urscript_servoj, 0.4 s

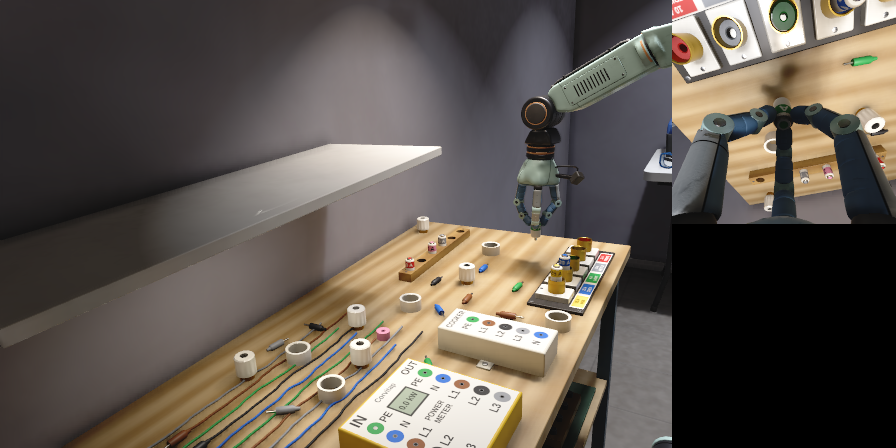R joints 7 6 102 5 59 -54, 434 -40 118, 3 4 -100, 71 71 5, 15, tips 0 -17 146, 14 8 146, -12 7 146. Torso joints 164. Base. Camera 114 1143 514, 58 -76 -30, -81 -58 -9
servoj([0.1214, 0.1087, 1.7837, 0.0788, 1.0341, -0.9451])
rq_move(228)
set_thumb([0.000, -0.017, 0.146])
set_index([0.014, 0.008, 0.146])
set_middle([-0.012, 0.007, 0.146])
set_torso([0.164])
set_base([0.000, 0.000, 0.0000])

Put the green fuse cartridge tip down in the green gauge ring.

servoj([0.0968, -0.1048, 2.0908, 0.0999, 0.9119, -1.1596])
rq_move(254)
set_thumb([0.000, -0.001, 0.138])
set_index([-0.005, -0.003, 0.134])
set_middle([0.007, -0.005, 0.133])
set_base([0.000, 0.000, 0.0001])
